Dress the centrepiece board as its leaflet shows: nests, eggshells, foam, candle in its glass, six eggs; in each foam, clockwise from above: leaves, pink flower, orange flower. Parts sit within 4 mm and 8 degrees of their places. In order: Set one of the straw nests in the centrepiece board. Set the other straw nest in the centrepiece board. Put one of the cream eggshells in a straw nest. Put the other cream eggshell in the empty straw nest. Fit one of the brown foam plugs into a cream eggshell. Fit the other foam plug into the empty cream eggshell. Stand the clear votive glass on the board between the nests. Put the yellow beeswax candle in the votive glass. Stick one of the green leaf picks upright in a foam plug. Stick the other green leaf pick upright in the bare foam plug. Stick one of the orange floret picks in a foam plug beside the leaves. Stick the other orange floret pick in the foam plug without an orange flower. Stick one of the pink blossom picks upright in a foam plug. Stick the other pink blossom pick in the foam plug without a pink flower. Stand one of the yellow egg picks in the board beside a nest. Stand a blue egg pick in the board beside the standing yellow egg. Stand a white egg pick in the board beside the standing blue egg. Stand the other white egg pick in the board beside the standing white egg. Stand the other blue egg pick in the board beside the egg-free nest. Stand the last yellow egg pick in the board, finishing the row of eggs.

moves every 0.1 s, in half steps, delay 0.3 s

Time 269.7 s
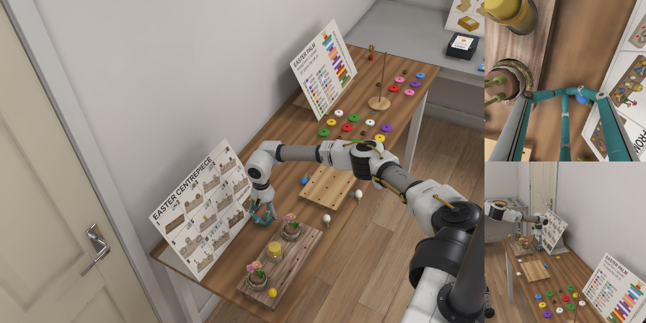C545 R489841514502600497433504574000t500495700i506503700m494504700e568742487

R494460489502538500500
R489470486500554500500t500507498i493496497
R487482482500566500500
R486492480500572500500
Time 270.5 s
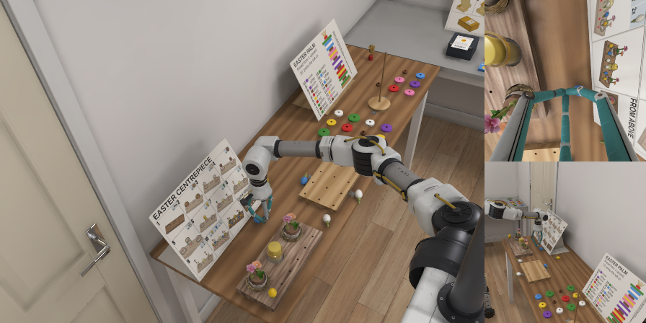C545 R486833510501600497486503599000t500496700i505504700m495504700e569739488

R496520490500560500500
R499524494500540500500t500505498
R501526496500522500500
R500520498i494496497
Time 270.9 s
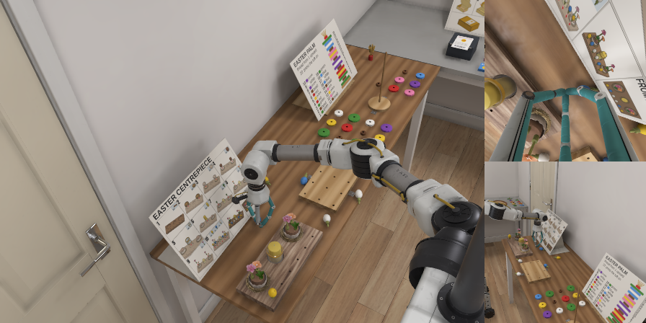C545 R484837508500600497526503596000t500496700i505504700m495504700e568741487

hold
hold
hold
hold
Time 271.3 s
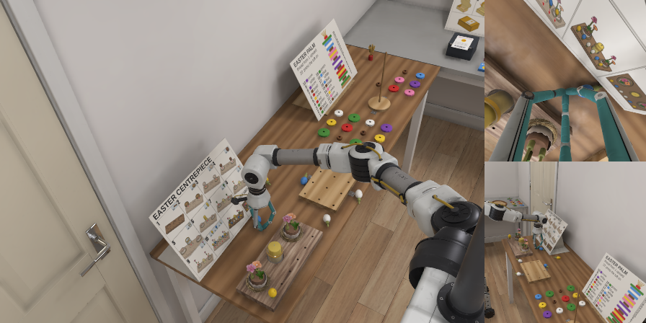C545 R484841508500600497532503595000t500496700i505504700m495504700e567743486

hold
Rt500505498
hold
Rm506497497
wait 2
Rt500502498i496498498m504498498
Rt500492499i505503499m495503499
Rt500481500i515509500m485508500
Rt500479500i517510500m483510500
hold
Rt500495500m494503500
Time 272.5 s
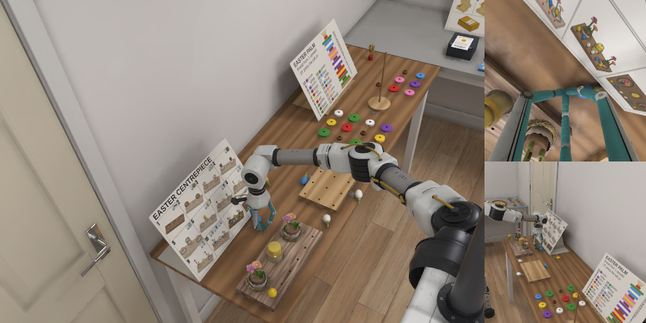C545 R484841508500600497532503595004t500492699i507505699m493505699e567743486

hold
hold
R501492496t500501500i500499500m500499500
R501484496
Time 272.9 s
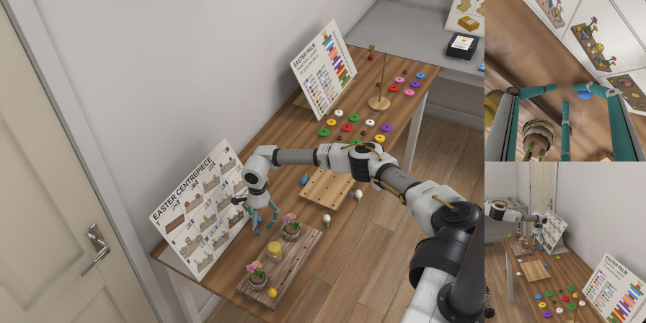C545 R484841508500600497532503595040t500473699i523514700m477514699e567743486

R502472498
R502460498
R502458498
R502464498
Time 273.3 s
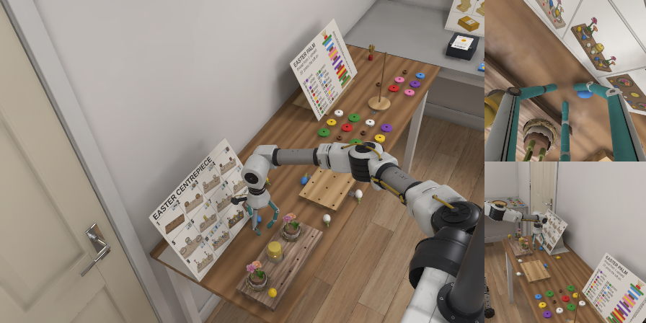C545 R484839508500600497532503595040t500474699i523513700m477513699e568742486

R502474498
hold
hold
hold
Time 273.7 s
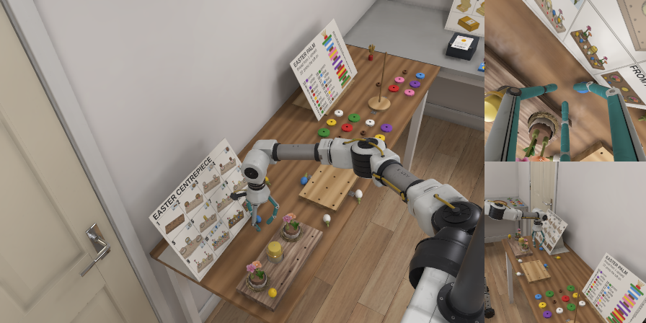C545 R484833508499600497532503595040t500474699i523513700m477513699e569739488

R501484492506498499500
R503470485513494496500
R506456477527484491500
R509452468538476485500
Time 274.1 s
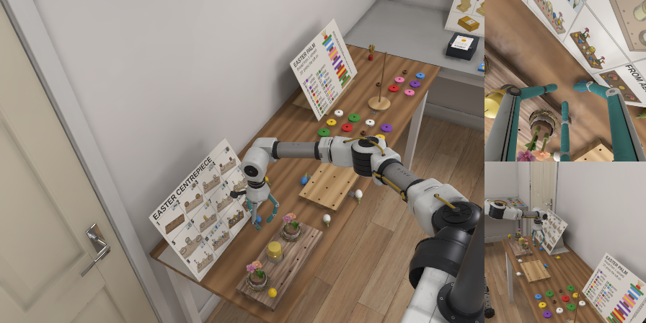C545 R484832508500600498532502595040t500474699i523513700m477513699e569739488

R511468470542474483500
R513490479540478483500
R511514492526486487500
R506524501
